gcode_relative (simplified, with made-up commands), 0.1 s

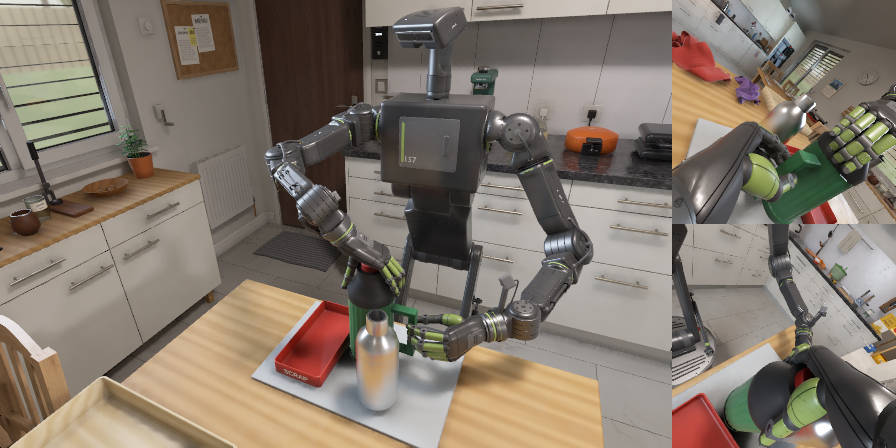R 495 1 200, 1 0 -100, -37 93 -1, 96, tips 15 -10 124, 22 103 125, 4 102 126, -12 99 122, -28 98 106. L 503 104 130, -5 -99 -14, -100 5 0, 16, tips 15 -29 125, 20 -60 125, 4 -61 125, -13 -61 121, -27 -57 109. Base. Camera 1141 280 703, -78 -43 -45, -46 88 -5

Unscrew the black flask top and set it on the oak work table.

T1 G91 G1 X0.0 Y0.0 Z0.0 A0.1 B0.1 C7.3 S82.2
T1 M100 (middle) -1.6 1.3 -0.5
T2 G91 G1 X0.0 Y0.0 Z0.0 A0.0 B0.0 C0.0 S1.5
